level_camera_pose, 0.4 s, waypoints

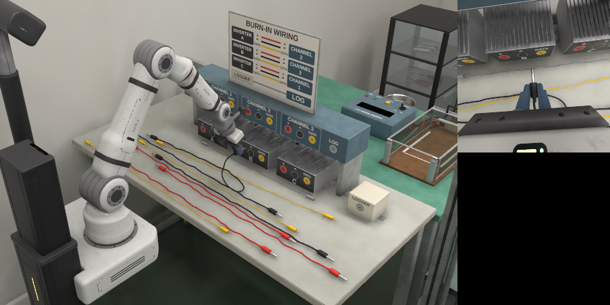R 26 1063 1720, 31 90 30, 69 0 -72, 14. Camera 1173, 0 53 85, 100 1 0
R507766680531590530569500428014

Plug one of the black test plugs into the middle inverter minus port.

R508779688531590530570500428000
